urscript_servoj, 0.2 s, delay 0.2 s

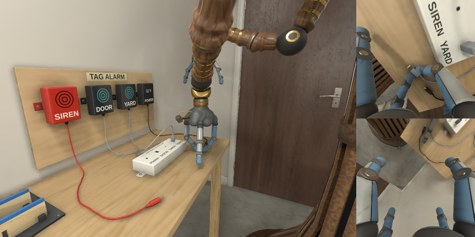R joints -62 23 43 97 -15 -112 -2, 585 43 291, 1 3 -100, 95 30 2, 195, tips 0 -110 179, 109 0 179, 0 109 179, -109 0 179. L joints -87 -41 41 99 28 -68 -95, 377 275 18, 0 0 -100, 75 66 0, 12, tips 0 15 179, 140 0 163, 0 -16 179, -142 0 161. Torso joints 731. Base. Camera -78 767 302, 75 -62 -23, -64 -77 -1
servoj([-1.0801, 0.3944, 0.7469, 1.6997, -0.2623, -1.9588, -0.0400]) # right
rq_move(0) # right
set_thumb([0.000, -0.110, 0.179]) # right
set_index([0.109, 0.000, 0.179]) # right
set_middle([0.000, 0.109, 0.179]) # right
set_ring([-0.109, 0.000, 0.179]) # right
servoj([-1.5265, -0.7196, 0.7085, 1.7285, 0.4827, -1.1867, -1.6622]) # left
rq_move(240) # left
set_thumb([0.000, 0.015, 0.179]) # left
set_index([0.140, 0.000, 0.163]) # left
set_middle([0.000, -0.016, 0.179]) # left
set_ring([-0.142, 0.000, 0.161]) # left
set_torso([0.731])
set_base([0.000, 0.000, 0.0000])

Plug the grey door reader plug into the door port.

servoj([-1.5254, -0.7217, 0.7083, 1.7333, 0.4819, -1.1895, -1.6608]) # left
rq_move(255) # left
set_thumb([0.000, 0.009, 0.176]) # left
set_index([0.129, 0.000, 0.170]) # left
set_middle([0.000, -0.007, 0.175]) # left
set_ring([-0.129, 0.000, 0.169]) # left
set_base([0.000, 0.000, 0.0002])
